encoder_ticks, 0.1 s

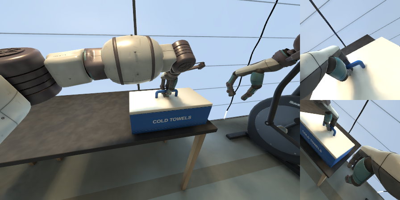R joints 18 88 45 112 95 -78 5, 615 -517 202, -1 -1 -100, 96 29 -1, 29, tips 21 33 153, 30 83 155, 6 83 155. L joints 139 7 -88 94 60 -91 90, 766 -221 159, 9 -3 -100, -99 -7 -9, 0, tips 20 -57 150, 28 -67 154, 5 -62 152. Torso joints 252. Base. Head -11 29. Camera 275 -18 407, 86 -17 -48, -20 -98 0
2256,3044,2561,3325,3124,1155,2106,29,21,33,153,30,83,155,6,83,155,3635,2131,1050,3117,2731,1008,3072,0,20,-57,150,28,-67,154,5,-62,152,252,0,0,2048,1918,2373

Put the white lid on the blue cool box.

2256,3043,2562,3326,3123,1155,2106,30,21,34,153,30,82,155,6,83,155,3635,2131,1051,3117,2732,1007,3071,0,20,-56,150,28,-66,154,5,-61,152,252,0,0,2048,1917,2373
